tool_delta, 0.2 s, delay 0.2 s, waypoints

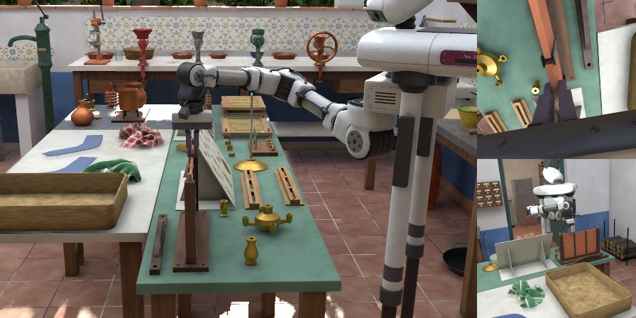R -127 459 1642, 0 100 0, -100 0 -5, 7. Base. Camera 690, 0 28 96, 100 -1 0

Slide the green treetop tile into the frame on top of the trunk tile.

R500500510500500500493 B500500500
